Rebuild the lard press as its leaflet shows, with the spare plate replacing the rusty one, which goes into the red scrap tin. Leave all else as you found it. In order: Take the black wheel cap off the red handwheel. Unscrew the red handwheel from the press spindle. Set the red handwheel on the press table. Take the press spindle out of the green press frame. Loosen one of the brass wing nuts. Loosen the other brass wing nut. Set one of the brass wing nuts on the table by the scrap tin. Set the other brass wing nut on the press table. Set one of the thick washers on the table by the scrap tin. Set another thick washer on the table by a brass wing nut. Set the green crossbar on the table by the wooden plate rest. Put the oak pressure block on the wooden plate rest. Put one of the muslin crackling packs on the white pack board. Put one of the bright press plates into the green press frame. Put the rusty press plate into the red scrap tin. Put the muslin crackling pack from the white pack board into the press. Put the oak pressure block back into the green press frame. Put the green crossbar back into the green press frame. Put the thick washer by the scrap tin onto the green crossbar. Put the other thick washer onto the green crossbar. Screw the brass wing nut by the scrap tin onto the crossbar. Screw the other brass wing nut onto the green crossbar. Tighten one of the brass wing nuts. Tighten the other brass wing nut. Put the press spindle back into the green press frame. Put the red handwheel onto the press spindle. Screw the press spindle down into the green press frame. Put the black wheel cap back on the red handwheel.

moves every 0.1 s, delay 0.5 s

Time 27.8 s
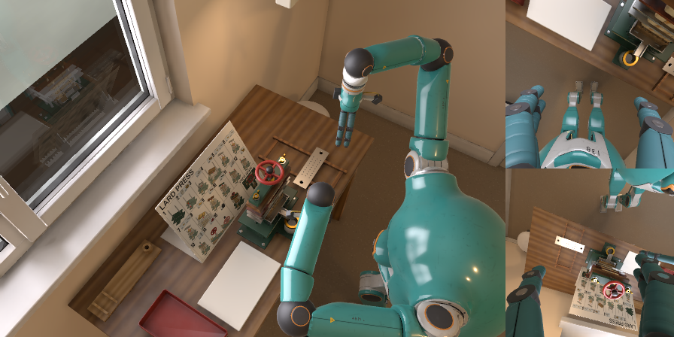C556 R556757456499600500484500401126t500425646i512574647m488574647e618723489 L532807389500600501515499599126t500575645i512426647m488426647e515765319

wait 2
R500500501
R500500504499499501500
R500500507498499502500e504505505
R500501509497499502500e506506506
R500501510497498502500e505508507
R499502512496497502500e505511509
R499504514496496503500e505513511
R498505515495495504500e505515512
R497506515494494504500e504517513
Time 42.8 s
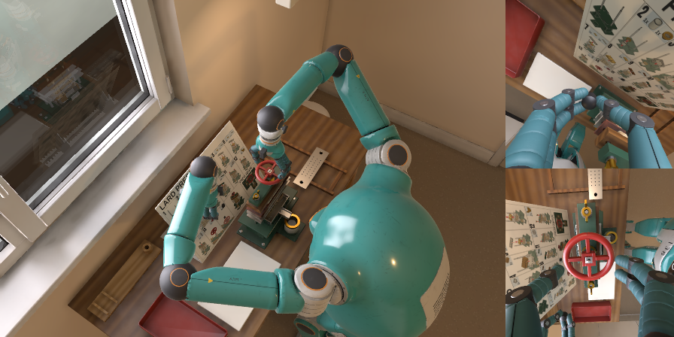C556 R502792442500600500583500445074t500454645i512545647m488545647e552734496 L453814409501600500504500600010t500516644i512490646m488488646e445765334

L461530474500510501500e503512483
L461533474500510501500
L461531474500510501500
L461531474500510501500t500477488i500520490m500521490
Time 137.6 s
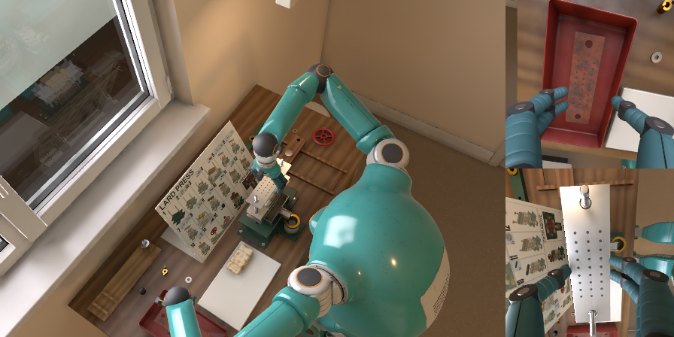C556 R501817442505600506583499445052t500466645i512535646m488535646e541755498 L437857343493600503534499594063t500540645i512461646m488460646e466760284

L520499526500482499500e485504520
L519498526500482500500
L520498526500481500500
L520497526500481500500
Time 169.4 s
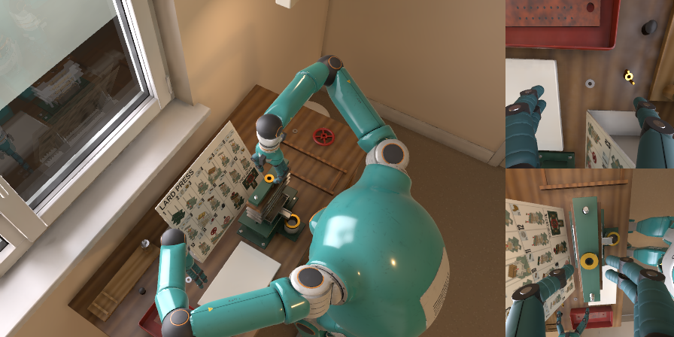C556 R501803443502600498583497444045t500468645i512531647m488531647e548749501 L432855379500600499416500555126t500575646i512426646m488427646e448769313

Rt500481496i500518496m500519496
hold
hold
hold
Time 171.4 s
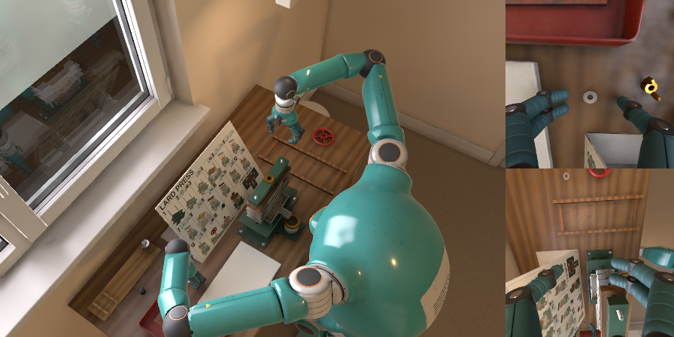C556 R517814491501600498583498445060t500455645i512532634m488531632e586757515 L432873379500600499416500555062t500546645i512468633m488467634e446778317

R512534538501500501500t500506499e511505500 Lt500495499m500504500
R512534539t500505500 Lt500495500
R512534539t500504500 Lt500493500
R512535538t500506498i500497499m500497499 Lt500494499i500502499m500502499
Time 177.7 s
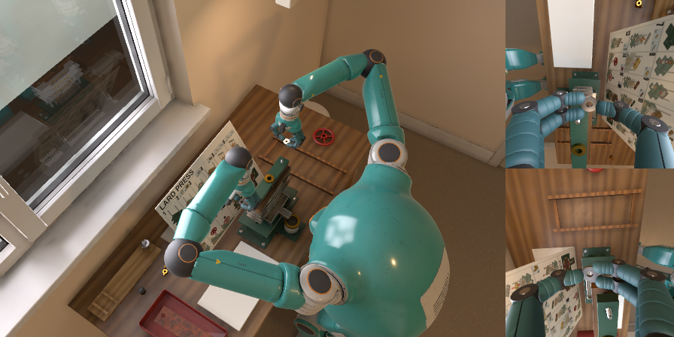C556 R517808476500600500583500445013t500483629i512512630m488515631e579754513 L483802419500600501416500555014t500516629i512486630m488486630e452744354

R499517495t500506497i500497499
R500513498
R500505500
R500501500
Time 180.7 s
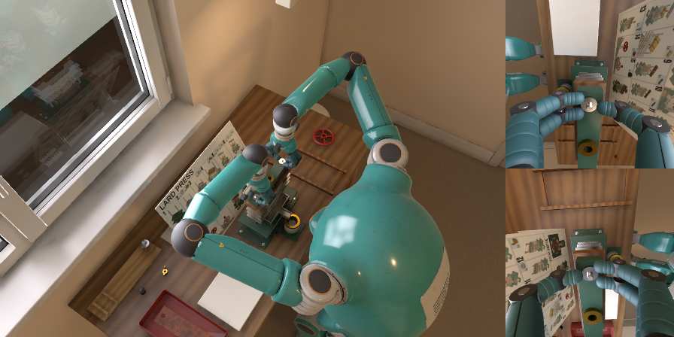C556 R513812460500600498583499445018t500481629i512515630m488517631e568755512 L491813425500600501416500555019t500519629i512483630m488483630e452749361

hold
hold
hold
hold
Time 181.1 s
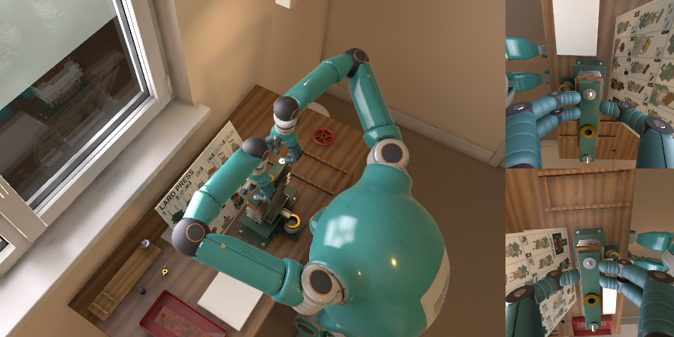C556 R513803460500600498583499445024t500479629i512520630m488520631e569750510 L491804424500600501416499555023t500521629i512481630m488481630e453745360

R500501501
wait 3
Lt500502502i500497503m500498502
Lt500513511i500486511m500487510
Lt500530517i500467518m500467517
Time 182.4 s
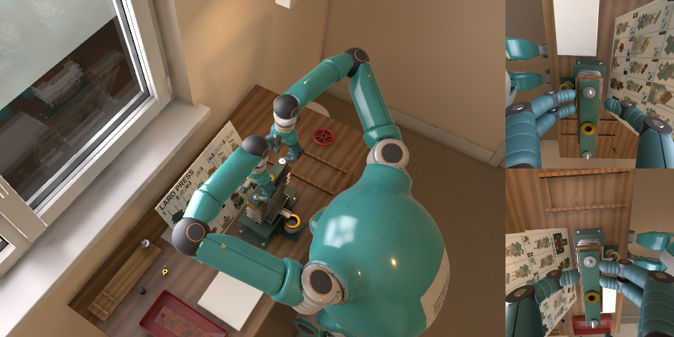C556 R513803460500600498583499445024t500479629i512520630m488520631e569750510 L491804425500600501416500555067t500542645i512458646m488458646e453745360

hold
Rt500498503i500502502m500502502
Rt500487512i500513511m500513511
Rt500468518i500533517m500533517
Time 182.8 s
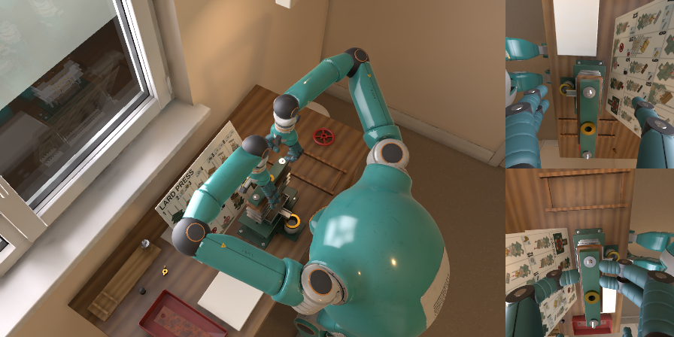C556 R513803460500600498583499445024t500479629i512520630m488520631e569750510 L491804425500600501416500555126t500574646i512428647m488428647e453745360

Rt500457514i500541514m500541514
Rt500462504i500536505m500536505
Rt500476498i500521500m500522499
Ri500513498m500513498
hold
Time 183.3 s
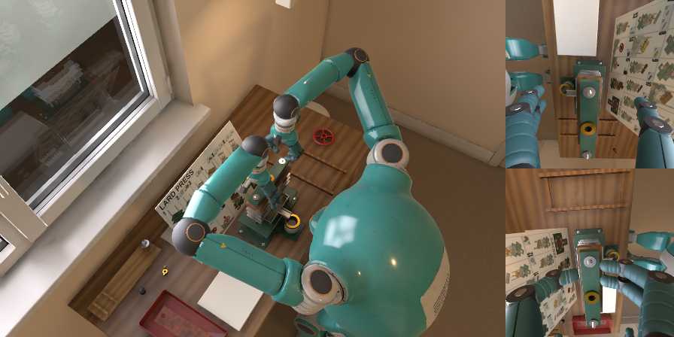C556 R513803460500600498583499445040t500471637i512528638m488528638e569750510 L491804425500600501416500555126t500575646i512426647m488426647e453745360

Rm500503499
R501497503500499500500t500509500i500491500m500491500 L498497499t500492500i500508500m500508500
R501493510500497500500t500512500i500488500m500488500 L493492497500498500500t500488500i500512500m500512500
R502493519500496500500t500511500i500489500m500489500 L483492492500496500500t500489500i500511500m500511500
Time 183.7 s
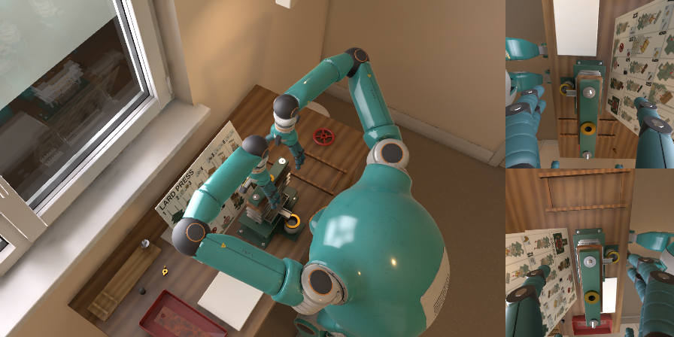C556 R513803460500600498583499445125t500427646i512569648m488569648e569750510 L491804425500600501416500555126t500575646i512426647m488426647e453745360

R503499526500495500500t500508499i500490499m500490499 L471496486500495500500t500491499i500511499m500511499
R503508533500494500500t500507500i500489500m500489500 L462502482500494500500t500493500i500511500m500511500e492504469
R504517539500492500500t500506500i500489500m500489500 L457506480500492500500t500494500i500511500m500511500e493505467
R505523544500491500500t500506500i500488500m500488500 L455510479500492500500t500494500i500512500m500512500e493509466
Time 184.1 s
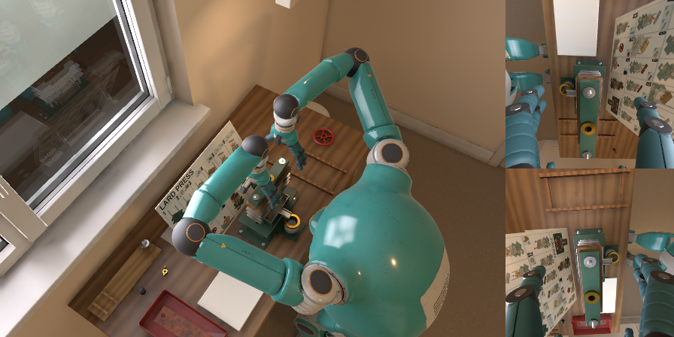C556 R513802462500600498584499446121t500430646i512568647m488568647e570750511 L490803424500600501416500555122t500570646i512431647m488431647e453744359

R506526546501491500500t500507500i500489500m500489500 L453512478500492500500t500493500i500512500m500512500e494511466
R505527547501491501500t500508500i500489500m500489500 L451513477499491500500t500492500i500512500m500512500e496510469
R505528547501490501500t500508500i500488500m500488500 L451513476499491500500t500492500i500512500m500512500
R506530547500490500500t500509500i500488500m500488500 L452515477500492500500t500491500i500512500m500512500
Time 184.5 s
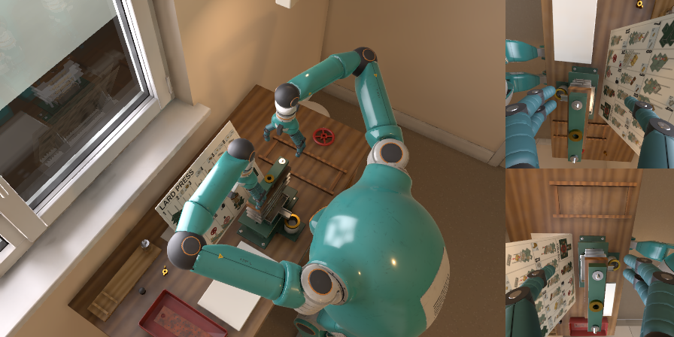C556 R514803474500600497588499453095t500442646i512554647m488555647e579753513 L477802418500600501412499547096t500558646i512446647m488446647e450746346

R505529547500491500500t500509500i500488500m500488500 L454515478500492501500t500491500i500512500m500512500
R505528547501491500500t500509500i500488500m500488500 L461516482500493501500t500491500i500512500m500512500
R505528547501490501500t500511500i500494500m500493500 L472518487500494501500t500489500i500505500m500505500
R505528547501490501500t500512500i500494500m500494500e502507501 L477526489499494500500t500488500i500506500m500505500
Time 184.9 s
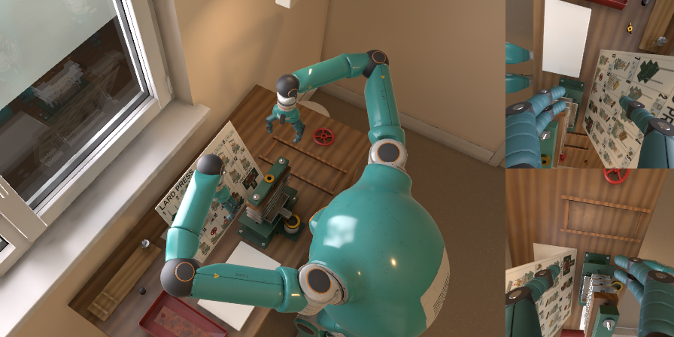C556 R517815494500600498594500466074t500450646i512541647m488541647e589759515 L456807408501600501407500535074t500550646i512460647m488460647e448750333

R506529548501490500500t500512500m500496500 L475536488500493500500t500488500m500504500
R505529547501490500500t500502499m500498499 L473543487500492501500t500498499i500502499m500502499
R505529547501491500500t500504499i500495499m500495499 L472546487500491501500t500496499i500505499m500505499
R504528547501491501500t500502500i500499500m500499500 L473547487500491500500i500501500m500501500e497517500
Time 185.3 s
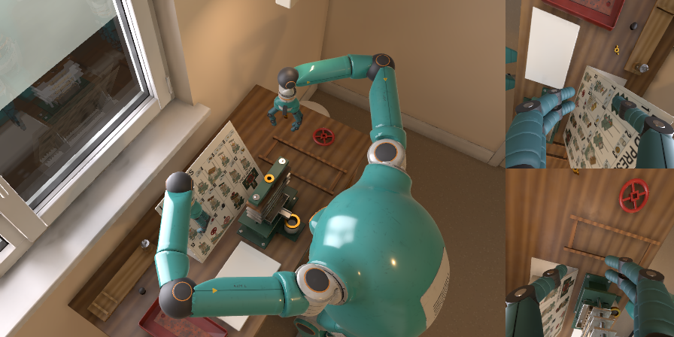C556 R519827515500600498598499480049t500461646i512527647m488527647e593763516 L438814399500600501403500525049t500539646i512474647m488474647e447755325

R505529547501490501500t500506499i500497499m500497500 L473547487500491500500t500494499i500503500m500503500
R505531545501490500500t500509498i500495498m500495499 L474547488500491501500t500492498i500504499m500504499
R504534542501490500500t500501500i500501500m500501500 L476549488500492501500t500500501i500499500m500499500
R503534532500492500500t500500501 L482546491500493500500t500498500i500501500m500501500
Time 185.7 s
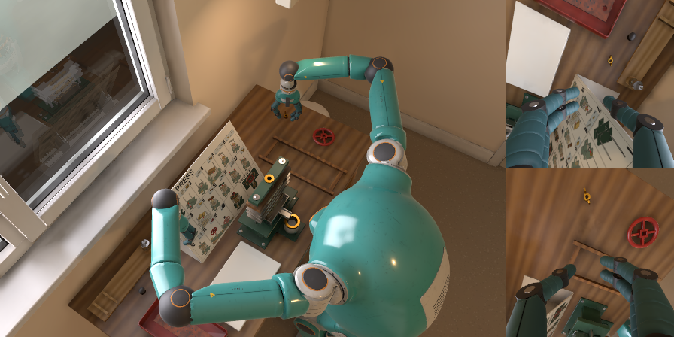C556 R522840536500600499600500494034t500471645i512522647m488522646e591768517 L427830394500600500401500514035t500529646i512478646m488478646e446763323

R501532518500495501500i500504501 L489540494500495500500t500501501i500497501m500497501
R499523507501497501500 L495526498500497501500
R500511502 L499511499
hold
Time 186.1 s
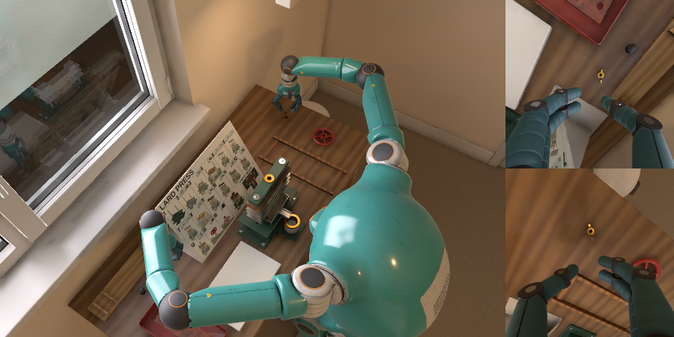C556 R524853556500600499600500509023t500478644i512518645m488518646e583778517 L416850388500600500400500500024t500522644i512481646m488481646e445772324

L500500500i500499500
hold
R499503500500499500500 L500504501500501500500
R499510499500497500500 L499510500500504500500
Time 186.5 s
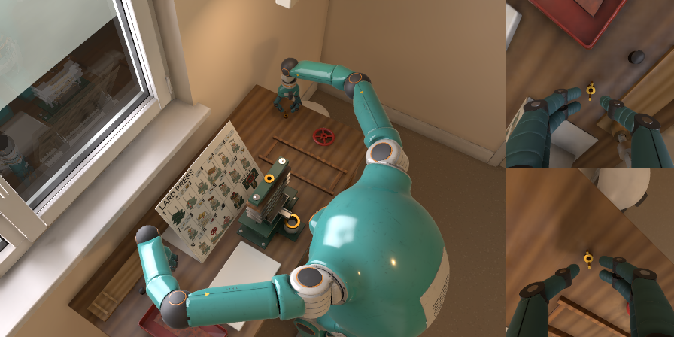C556 R525865563500600499599500516028t500477645i512522646m488521646e578784516 L411865386500600500400500494028t500523645i512479647m488479647e444778327

R499516499500496500500 L499516500500504500500
R499518500 L499519500500503500500
R499515500500499500500 L500516500
R500510500 L500509500
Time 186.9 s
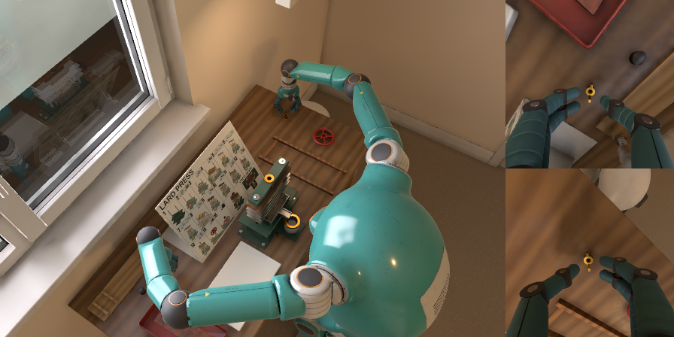C556 R525865563500600500599500516028t500477645i512522646m488521646e578785516 L411865386500600500400500494028t500524645i512478647m488479647e444778327

L500504500
R500501500 L500502500
hold
Rt500504500i500496500m500497500 Lt500496500i500504500m500504500
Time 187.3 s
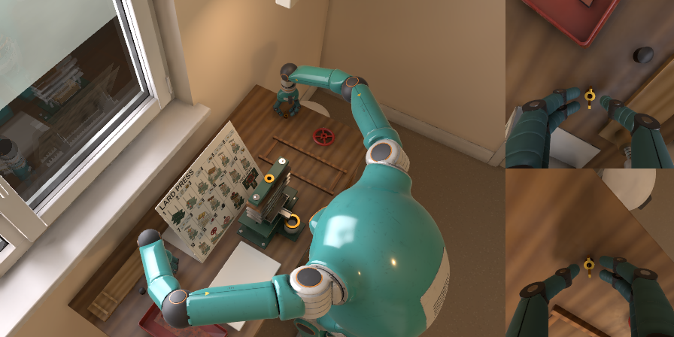C556 R525872563500600500598500520028t500477645i512522646m488521646e576789516 L411872386500600500400500499028t500523645i512478647m488478647e444782328

Rt500505500m500496500 Li500505500m500505500
Rt500505500i500495500m500496500 Lt500495500i500505500m500505500
Rt500505500i500495500m500496500 Lt500495500i500505500m500505500
R500500500t500505500i500495500m500496500 Lt500496500i500505500m500505500
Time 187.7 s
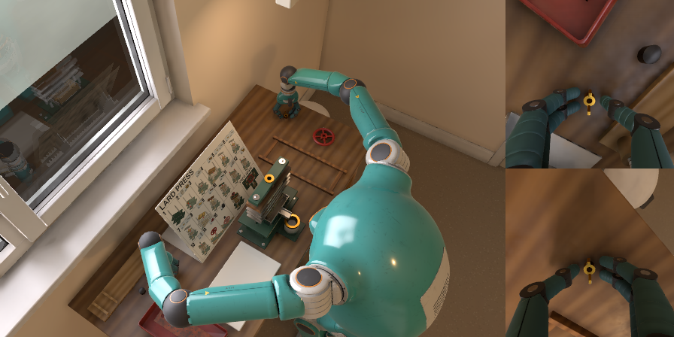C556 R525873563500600500598500520028t500477645i512522646m488521646e575789515 L411874386500600500400500499028t500523645i512478647m488479647e444783329

Rt500505500i500495500m500496500 Lt500496500i500505500m500505500
Rt500505500i500495500m500496500 Lt500495500i500505500m500505500
Rt500505500i500495500m500496500 Li500505500m500505500
Rt500500499i500499500m500498500 Lt500501500i500501500m500505500
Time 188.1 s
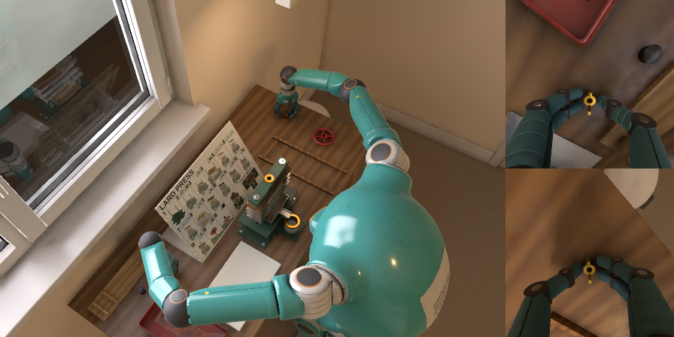C556 R525873563500600500598500520018t500482645i512517646m488517646e576789515 L411874386500600500400500499018t500518645i512483647m488483647e444783329

Rt500507497i500495498m500495498 Lt500496498i500504498m500503498
Rt500514493i500490495m500490496 L500501500t500488495i500509496m500508496
Rt500520491i500486494m500486494 Lt500481491i500513494m500512494
Rt500518491i500487494 Lt500481491i500514494m500513494
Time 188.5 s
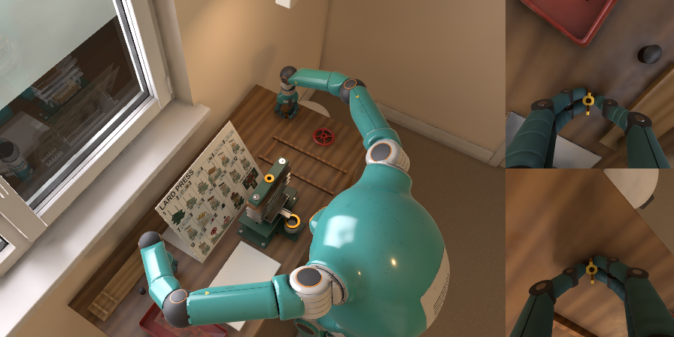C556 R525873563500600500598500520009t500487646i512512647m488514647e576789515 L411874386500600500400500499010t500514646i512487647m488488647e444783329

R500497500t500517492m500485494 L500497500
R500492498 L501491501
R499479491500499500500 L505477503501499500500i500515494
R498467480500498500500 L511464505500497500500e501477491
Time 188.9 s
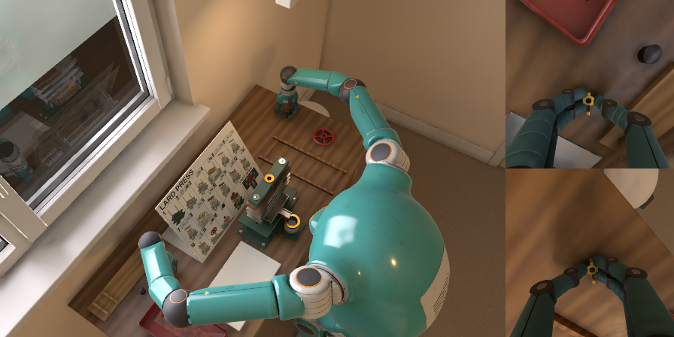C556 R525873563500600500598500520005t500489645i512510646m488513646e576789515 L411874386500600500400500499006t500512645i512489646m488490646e444783329

R497461469500498500500e523467504 L516455507500495500500e501472493
R496463460500498500500 L522453510500495499500t500489495i500511496m500508497
R495465456499498500500 L525454512500496499500t500488495i500512495m500509497
R495466454499498500500 L527455513500496500500t500486494i500513494m500510496
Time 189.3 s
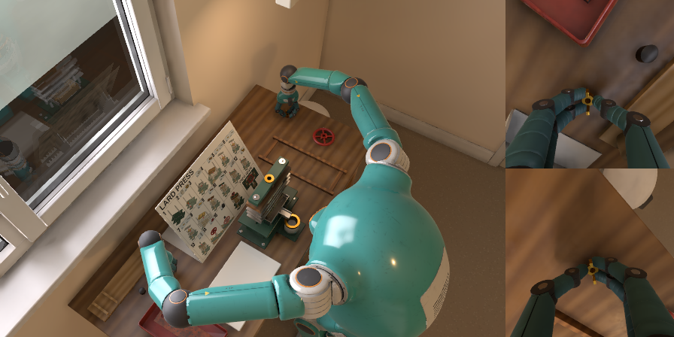C556 R524869562500600500598500521005t500490645i512510646m488513646e578786516 L412870387500600500400500498005t500512644i512489646m488490646e444781327

R495466454499498500500 L529457514500495500500t500484493i500515494m500512495
R495467454499498499500 L532460515500495499500t500483492i500515493m500513494
R494467454499498499500 L535463516499495499500
R494466454499498500500 L537465517499496499500t500486493i500513494m500511495
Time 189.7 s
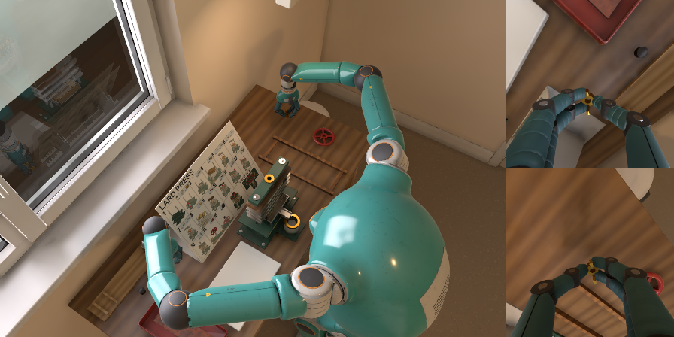C556 R522853546500600500597500524005t500490645i512510646m488513646e588774517 L421850391500600501400500492006t500512645i512489647m488490646e445769324

R495467455499498500500 L538468518500496499500t500488494i500512495m500509496e502481513
R495466454499497500500 L540469520500495499500t500489495i500511495m500508497
R495467455 L541471520500495500500
R494468455499498500500 L541472520500496500500
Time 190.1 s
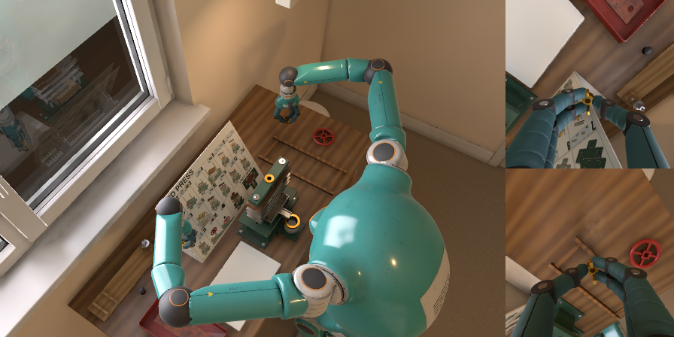C556 R520839525500600500596500527005t500490645i512510646m488513646e593766517 L435832397500600501401500484005t500512645i512489646m488491646e446761325

R494467454500498500500e484488497 L541471520500496499500
R495467454500498499500t500516492m500484493e482486497 L541471519500495499500
R495467454499498499500 L542471519500495499500
R494467454499497500500 L542471519500496500500
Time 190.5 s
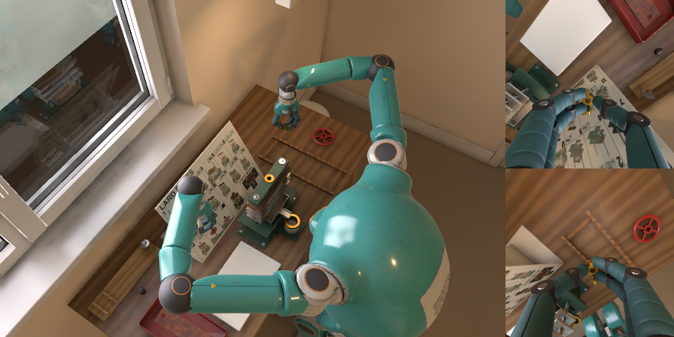C556 R518824505500600500595501530005t500490645i512510646m488513646e592762516 L452818406500600501403500478006t500512645i512489646m488491646e447754332

R494467454 L542471520500496500500
R495469455500498500500 L541475519500495499500
R496477459499498499500 L534484517500496499500e513483525
R496487465499498499500 L526495513500497500500e510489520
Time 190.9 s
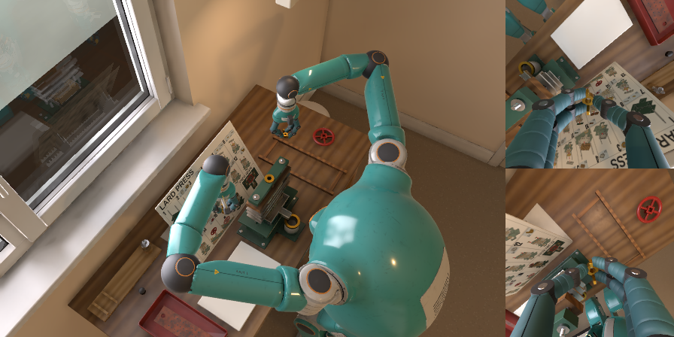C556 R516810485500600500595500533005t500490645i512510646m488513646e584756515 L470806414501600501404501471006t500512645i512489646m488490646e449747343

R497502478 L516508508
R498513491 L507517503500499499500
R500513497 L502514501
hold
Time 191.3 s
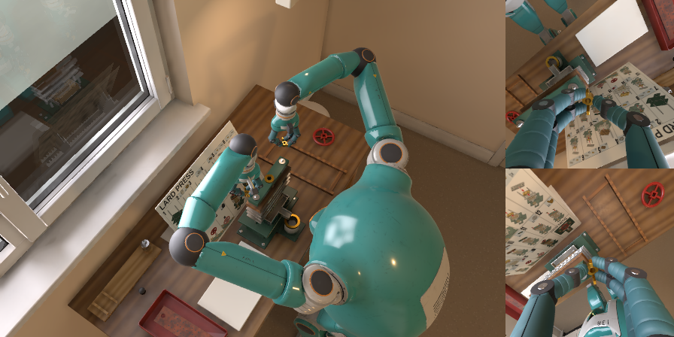C556 R513797466500600499593501536005t500490645i512510646m488513646e571751511 L487796422501600501406501465006t500512645i512489646m488490646e454739355

R500500500 L500500500501500500500
hold
R499501500 L499501500
R498506500499500497500 L498506500500500498500
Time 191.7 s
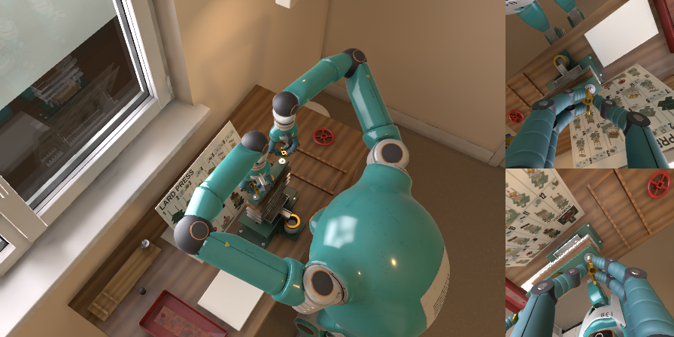C556 R513800460500600499593500537005t500490645i512510646m488513646e567751510 L491800425501600501407501463006t500512645i512489646m488490646e455740359

R497511500499499494500 L497512499499500496500
R497513500 L497513499
R498512500 L499511500
R500509500 L501509500
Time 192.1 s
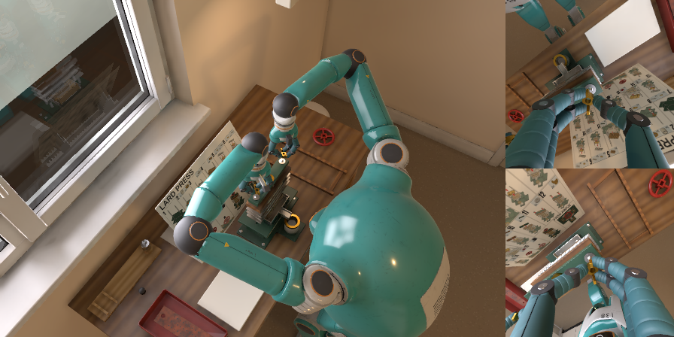C556 R512800460500600499593500537005t500490645i512510646m488513646e567751510 L491800425501600501407502463006t500512645i512489646m488490646e455740359

R501507500500504500500e503499501 L500508500500503500500
R501505501500519499500 L500505500500518499500
R500502502500535500500 L500502501500535499500
R500502502501543500500i500489496m500483492 L500502501500543500500t500487494i500513495m500509496
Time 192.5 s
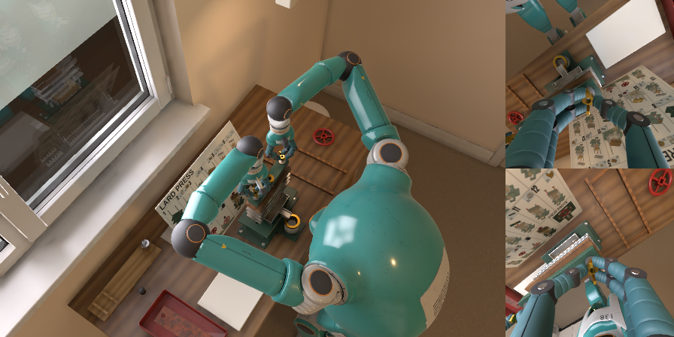C556 R511805460506600498593495538005t500490645i512510646m488513646e564754510 L490805424505600501407505463006t500512645i512489646m488490646e453743359

R500502502501545500500 L500502501500545500500t500485493i500514494m500510495
R500502501501545499500 L500502501500545500500t500483492i500516493m500511495e499507506
R500501501501545499500 L501502501501545500500
R501501501501545500500e508491499 L501502500501545500500
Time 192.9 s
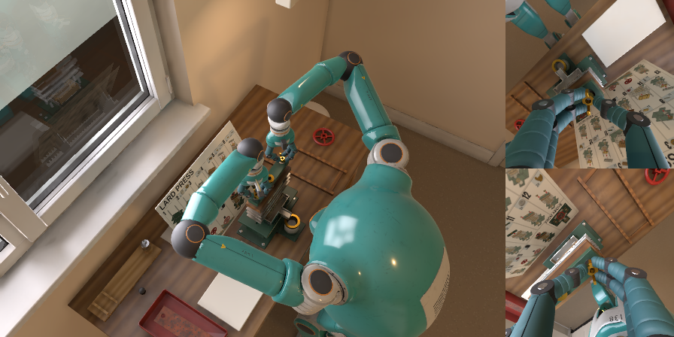C556 R512807460505600496599495512004t500490644i512509645m488513646e565753510 L490807425505600500401505488006t500512645i512489646m488491646e452746360

R501502501501544500500 L501502500500545500500
R501502501501545500500 L501502500500545500500
R501501500501542500500 L501501500500542500500
R500499500500526500500 L500499500500527500500
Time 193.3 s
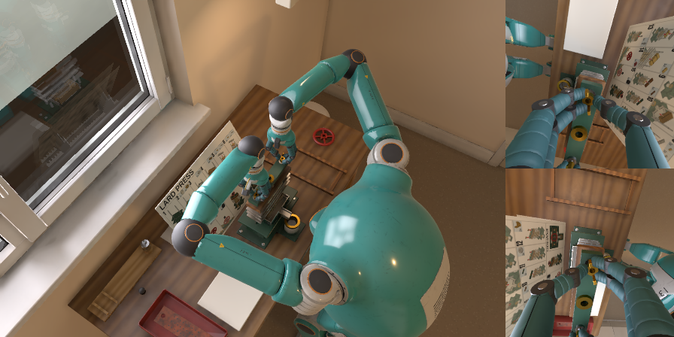C556 R512807461504600495585494448004t500490644i512510646m488513646e568751510 L491807425504600498414504552005t500512645i512489646m488492645e452750362

R499497500500510500500 L500497500
R499496500 Lt500486494i500514495m500508497
R499497500 L500497500t500484493i500515494m500509496
Lt500483492i500516493m500510495
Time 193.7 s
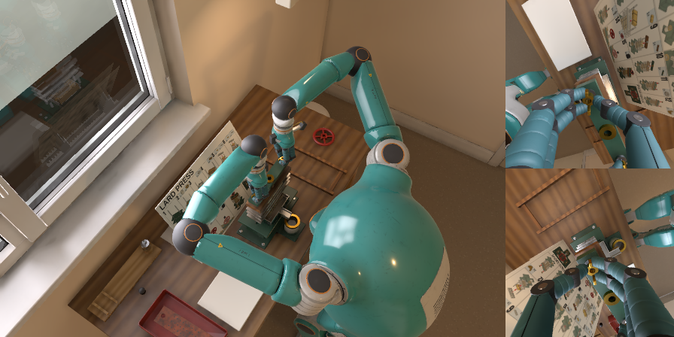C556 R513807461500600495537495407004t500490645i512509646m488513646e571748510 L491807425501600497463504593005t500512645i512489646m488492645e451753364

Lm500511495
Rt500512495i500491496m500487494 Lt500487494i500513495m500508497
Rt500504499i500497499m500495499 Lt500496498i500504498m500503499
Rt500499500i500501500m500501500 Lt500501500i500499500m500499500
Rt500498500i500502500m500502500 Lt500502500i500498500m500498500
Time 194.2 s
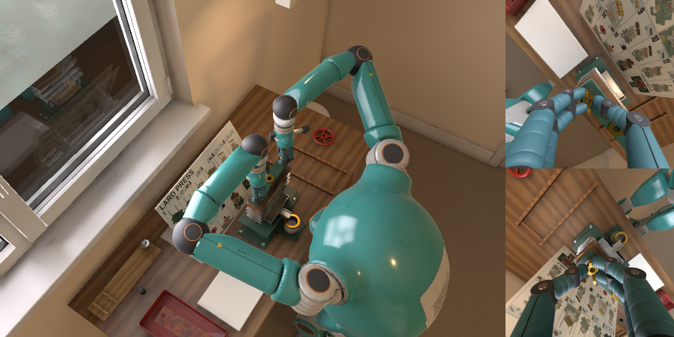C556 R513806461500600495529495404005t500489645i512510646m488513646e571748510 L491807425501600496471504596005t500512645i512488647m488492646e451754365

Rt500497499i500503499m500503499 Lt500503500i500497500m500497500
Rt500496499i500504499m500504499 Lt500504500i500496500m500496500
Rt500488500i500514500m500512500 Lt500512500i500488499m500485500
Rt500484501i500520500m500514501 Lt500515500i500485499m500481500
Ri500516501m500510501 Li500488500m500485500
Rt500492500i500507500m500505500
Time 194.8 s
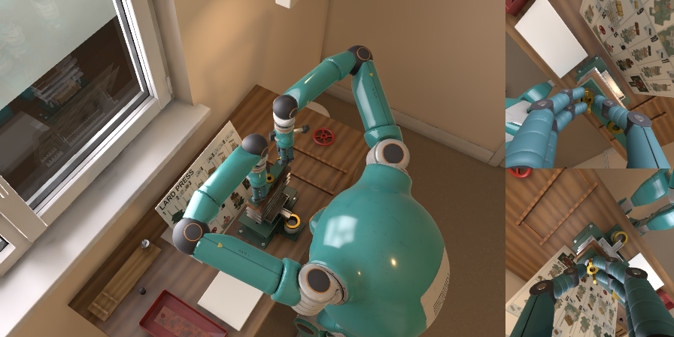C556 R513806461500600495529495404010t500487645i512513646m488516646e571748510 L491806425501600497471504596011t500515645i512485647m488489646e452753365

hold
Ri500499500
Ri500499500
hold
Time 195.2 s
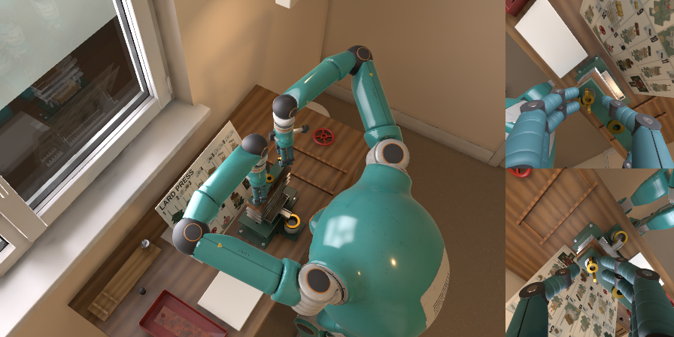C556 R512806461500600495529495404039t500472645i512530646m488528647e571748510 L491806425501600496471504596039t500529645i512472646m488473646e452753365

hold
R500499498 L500500498
R501498496 L499499495
R501498494 L499499494
R501498494 L499499495
R500498494 L500499495
R502498495 L501499495e500496496
R510499496 L509499496e502493500
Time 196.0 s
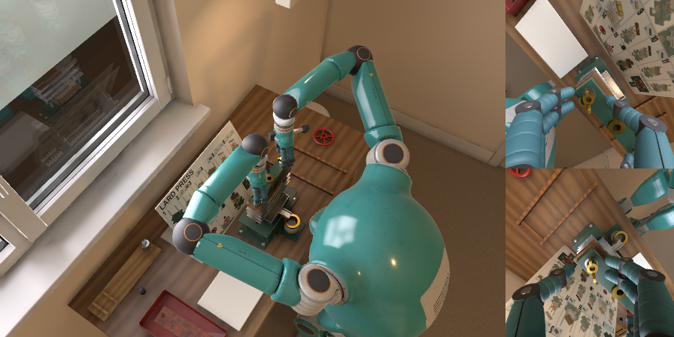C556 R513806460500600495529495404044t500469645i512530646m488530646e570748510 L491806424501600496471504596044t500531645i512470647m488470646e451753364

R517500496 L517499497e503495505
R518500491 L518500491
R512499484 L512500484
R501501479t500502500 L502501479
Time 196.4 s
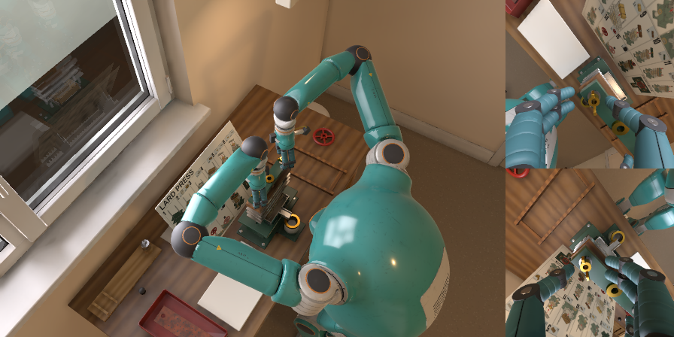C556 R513805458500600495529495404044t500469645i512530646m488530646e569747509 L491806422501600496471504596044t500531645i512470647m488470646e451753362

R491501480 L492500480t500497500
R483500488t500504500 L483500487t500496500
R476500496t500504500e483497493 L475501496t500496500
R478501507t500503500e492500497 L477501507
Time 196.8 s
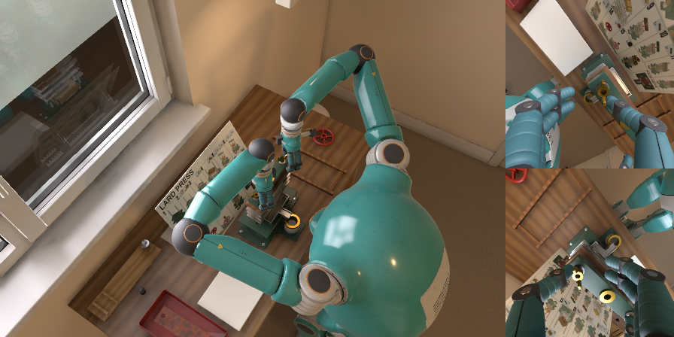C556 R519804455499600495529495404046t500467645i512530646m488530646e572746510 L497805419501600497471503596046t500533646i512470647m488470646e451751362

R484501517 L484501516
R496501522t500497500 L496501522
R507501522t500495501 L506501521t500504500
R516501515500500500500t500494501 L516500514t500505500
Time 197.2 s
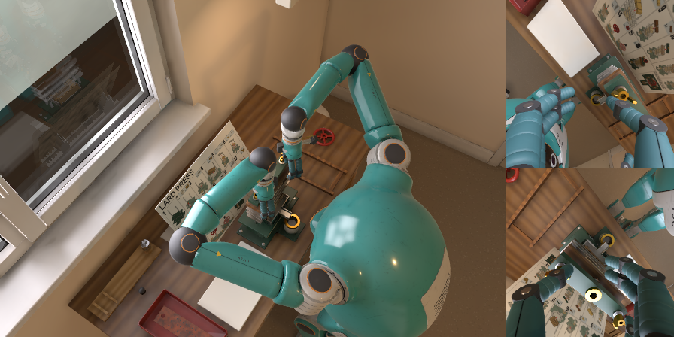C556 R516805449500600495528495404044t500469645i512530646m488530646e564745507 L494805413501600497472503596044t500531646i512470647m488470646e449752355

R521501506t500495501 L521500505
R520500494t500496500 L521500494t500503500
R515500485t500499500 L516500485
R504500480t500501500 L504500480t500499500
